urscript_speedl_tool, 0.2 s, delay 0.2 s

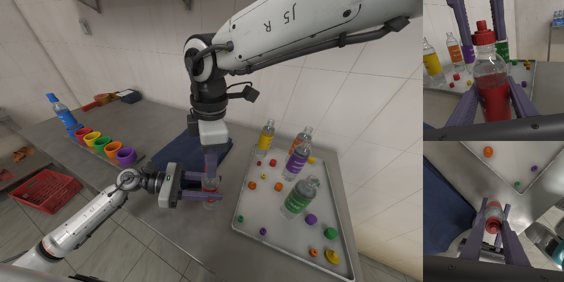R -4 301 246, 0 100 0, 15 0 -99, 31. L 20 397 246, 98 17 1, 2 0 -100, 51. Base. Head 14 40. Camera 506, 0 64 77, 100 0 0

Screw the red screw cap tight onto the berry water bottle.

speedl(in_tool([0.000, 0.000, 0.000, 0.00, 0.00, 0.00]), a=5) # right
rq_move(164) # right
speedl(in_tool([0.000, 0.000, 0.000, 0.00, 0.00, 0.00]), a=5) # left
rq_move(156) # left
set_base([0.000, 0.000, 0.00])
set_head([0.00, 0.00])
